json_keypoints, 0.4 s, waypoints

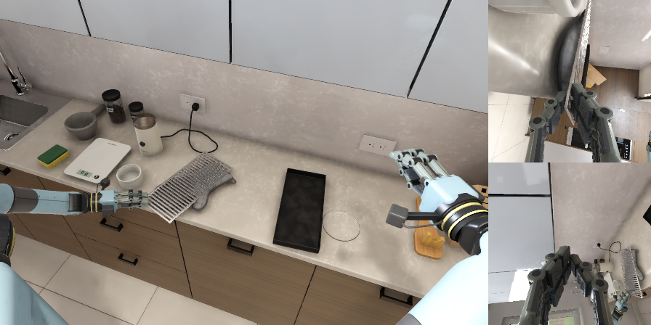R 729 99 524, 25 96 -13, 2 -14 -99, 0. L 287 614 35, 96 -17 -23, 22 -5 97, 5. Camera 274 -155 933, 32 63 -71, 90 -43 2
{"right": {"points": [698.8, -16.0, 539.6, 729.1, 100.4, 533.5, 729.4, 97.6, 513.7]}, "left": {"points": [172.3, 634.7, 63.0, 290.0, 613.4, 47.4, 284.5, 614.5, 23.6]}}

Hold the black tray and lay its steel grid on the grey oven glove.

{"right": {"points": [698.9, -16.2, 539.6, 729.1, 100.2, 533.5, 729.4, 97.4, 513.7]}, "left": {"points": [173.2, 635.1, 64.2, 292.6, 613.4, 54.4, 282.8, 615.1, 15.2]}}
